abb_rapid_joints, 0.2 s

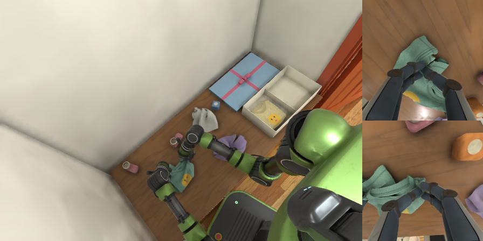R joints -2 1 103 39 -87 115, 492 -133 68, 1 3 -100, -33 -94 -3, 0, tips 0 -9 145, 12 3 147, -12 3 146. L joints -21 9 93 22 -69 145, 535 6 66, 0 0 -100, 59 -81 0, 0, tips 0 7 146, 12 -4 147, -12 -6 147. Torso joints 635. Base. Camera 185 80 1257, 35 -29 -89, -83 -54 -15
T_ROB_R: MoveAbsJ [-2.0,0.9,103.1,38.5,-86.7,115.4], vmax, fine, tool0;
T_ROB_R: g_MoveTo 0.0;
T_ROB_R: Set_thumb [0.0,-9.3,145.1];
T_ROB_R: Set_index [11.5,3.4,147.0];
T_ROB_R: Set_middle [-11.5,3.0,146.0];
T_ROB_L: MoveAbsJ [-21.1,9.4,93.1,21.8,-68.8,145.0], vmax, fine, tool0;
T_ROB_L: g_MoveTo 0.0;
T_ROB_L: Set_thumb [0.0,7.4,145.8];
T_ROB_L: Set_index [11.5,-4.4,147.3];
T_ROB_L: Set_middle [-11.5,-5.5,146.9];
Set_torso [635.4];
Set_base [0.0,0.0,0.0];

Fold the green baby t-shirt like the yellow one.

T_ROB_R: Set_thumb [0.0,14.1,132.4];
T_ROB_R: Set_index [11.5,-15.0,137.1];
T_ROB_R: Set_middle [-11.5,-13.7,136.8];
T_ROB_L: MoveAbsJ [-20.5,9.3,93.7,22.8,-69.8,143.9], vmax, fine, tool0;
T_ROB_L: Set_thumb [0.0,-17.7,131.2];
T_ROB_L: Set_index [11.5,15.3,136.6];
T_ROB_L: Set_middle [-11.5,13.5,137.2];
Set_base [0.0,0.2,0.0];
